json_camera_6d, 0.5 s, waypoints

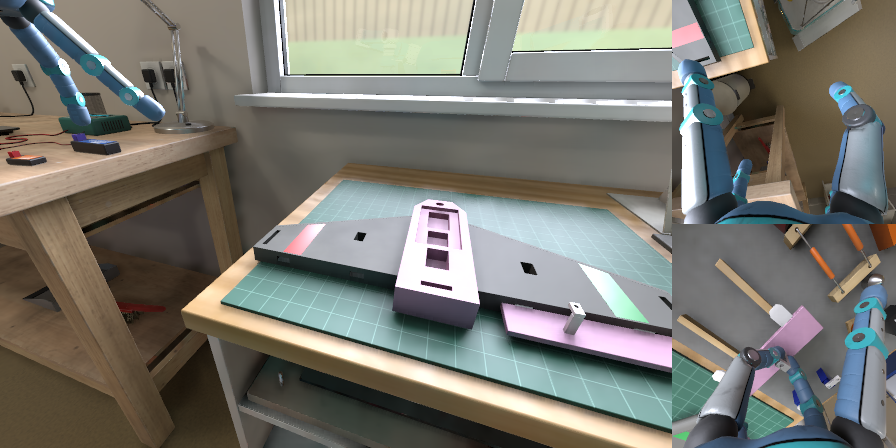R 539 61 234, 11 90 42, -34 43 -84, 2, tips 0 -8 123, 92 0 112, 0 7 123, -89 0 114. L -247 -80 229, -1 88 47, 20 46 -86, 122, tips 0 68 123, 93 0 111, 0 -68 123, -96 0 109. Base. Head 2 28. Camera 231, 0 -89 -46
{"right": {"position": [0.539, 0.061, 0.234], "rotation": [0.934, 0.049, -0.354, -0.339, 0.433, -0.835], "gripper": 0.002, "thumb": [0.000, -0.008, 0.123], "index": [0.092, 0.000, 0.112], "middle": [0.000, 0.007, 0.123], "ring": [-0.089, 0.000, 0.114]}, "left": {"position": [-0.247, -0.080, 0.229], "rotation": [0.979, -0.091, 0.183, 0.204, 0.461, -0.864], "gripper": 0.122, "thumb": [0.000, 0.068, 0.123], "index": [0.093, 0.000, 0.111], "middle": [0.000, -0.068, 0.123], "ring": [-0.096, 0.000, 0.109]}, "base": [0.000, 0.000, 0.000], "head": [0.027, 0.481]}

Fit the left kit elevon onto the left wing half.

{"right": {"position": [0.427, 0.018, 0.225], "rotation": [0.935, 0.043, -0.352, -0.338, 0.413, -0.846], "gripper": 0.000, "thumb": [0.000, -0.006, 0.122], "index": [0.093, 0.000, 0.111], "middle": [0.000, 0.002, 0.121], "ring": [-0.092, 0.000, 0.112]}, "left": {"position": [-0.247, -0.080, 0.229], "rotation": [0.979, -0.091, 0.183, 0.204, 0.461, -0.864], "gripper": 0.121, "thumb": [0.000, 0.068, 0.123], "index": [0.096, 0.000, 0.108], "middle": [0.000, -0.067, 0.123], "ring": [-0.096, 0.000, 0.109]}, "base": [0.000, 0.000, 0.000], "head": [0.027, 0.481]}
